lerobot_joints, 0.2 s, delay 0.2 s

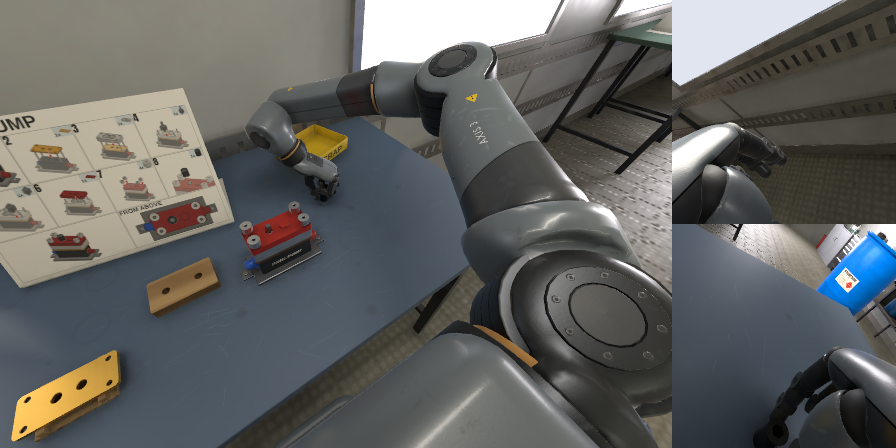R joints 94 55 -104 72 -86 104 -29, 562 -275 842, 0 0 -100, -51 -86 0, 8, tips 15 30 123, 25 63 125, 6 45 63, -14 42 56. L joints -35 59 64 135 61 -101 45, 313 566 1011, 0 1 -100, -70 -71 -1, 96, tips 17 13 122, 29 -106 123, 6 -107 125, -18 -107 121. Torso joints 532. Base. Camera 117 -41 1285, 57 -35 -74, -52 -85 0
{"right_j1.pos": 94.4, "right_j2.pos": 55.0, "right_j3.pos": -104.0, "right_j4.pos": 72.0, "right_j5.pos": -86.2, "right_j6.pos": 103.9, "right_j7.pos": -29.3, "right_grip.pos": 8, "right_thumb_x.pos": 14.7, "right_thumb_y.pos": 30.0, "right_thumb_z.pos": 123.2, "right_index_x.pos": 25.0, "right_index_y.pos": 63.2, "right_index_z.pos": 124.6, "right_middle_x.pos": 5.6, "right_middle_y.pos": 45.1, "right_middle_z.pos": 63.2, "right_ring_x.pos": -13.5, "right_ring_y.pos": 42.4, "right_ring_z.pos": 56.4, "left_j1.pos": -35.3, "left_j2.pos": 59.4, "left_j3.pos": 64.4, "left_j4.pos": 134.5, "left_j5.pos": 60.6, "left_j6.pos": -101.0, "left_j7.pos": 44.6, "left_grip.pos": 100, "left_thumb_x.pos": 16.9, "left_thumb_y.pos": 12.7, "left_thumb_z.pos": 122.0, "left_index_x.pos": 29.1, "left_index_y.pos": -106.0, "left_index_z.pos": 123.5, "left_middle_x.pos": 5.6, "left_middle_y.pos": -106.9, "left_middle_z.pos": 124.6, "left_ring_x.pos": -18.0, "left_ring_y.pos": -107.0, "left_ring_z.pos": 121.0, "t1.pos": 531.6, "forward.pos": 0.0, "left.pos": 0.0, "turn_left.pos": 0.0}

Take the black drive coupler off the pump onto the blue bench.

{"right_j1.pos": 94.5, "right_j2.pos": 55.1, "right_j3.pos": -104.0, "right_j4.pos": 72.1, "right_j5.pos": -86.3, "right_j6.pos": 103.8, "right_j7.pos": -29.4, "right_grip.pos": 17, "right_thumb_x.pos": 15.5, "right_thumb_y.pos": 24.4, "right_thumb_z.pos": 123.1, "right_index_x.pos": 26.0, "right_index_y.pos": 68.9, "right_index_z.pos": 124.6, "right_middle_x.pos": 5.6, "right_middle_y.pos": 44.1, "right_middle_z.pos": 68.2, "right_ring_x.pos": -13.5, "right_ring_y.pos": 41.4, "right_ring_z.pos": 61.4, "left_j1.pos": -35.3, "left_j2.pos": 59.4, "left_j3.pos": 64.4, "left_j4.pos": 134.5, "left_j5.pos": 60.6, "left_j6.pos": -101.0, "left_j7.pos": 44.6, "left_grip.pos": 100, "left_thumb_x.pos": 16.9, "left_thumb_y.pos": 12.7, "left_thumb_z.pos": 122.0, "left_index_x.pos": 29.1, "left_index_y.pos": -106.0, "left_index_z.pos": 123.5, "left_middle_x.pos": 5.6, "left_middle_y.pos": -106.9, "left_middle_z.pos": 124.6, "left_ring_x.pos": -18.0, "left_ring_y.pos": -107.0, "left_ring_z.pos": 121.0, "t1.pos": 531.6, "forward.pos": 0.0, "left.pos": 0.0, "turn_left.pos": 0.0}
